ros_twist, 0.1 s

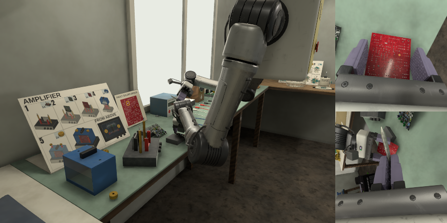R 500 -191 910, -11 82 -56, 66 -36 -66, 5. L 390 -51 791, 22 -49 -84, -97 -23 -12, 75. Base. Camera -113 850 1209, 53 -79 -29, -83 -56 0

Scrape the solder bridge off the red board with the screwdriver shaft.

right_twist: {linear: {x: -0.005, y: 0.094, z: -0.020}, angular: {x: 0.00, y: 0.00, z: -0.17}}
right_gripper: {position: 0.000}
left_twist: {linear: {x: 0.002, y: 0.014, z: 0.069}, angular: {x: -0.07, y: -0.04, z: 0.08}}
left_gripper: {position: 0.065}
cmd_vel: {linear: {x: 0.000, y: 0.000}, angular: {z: 0.00}}
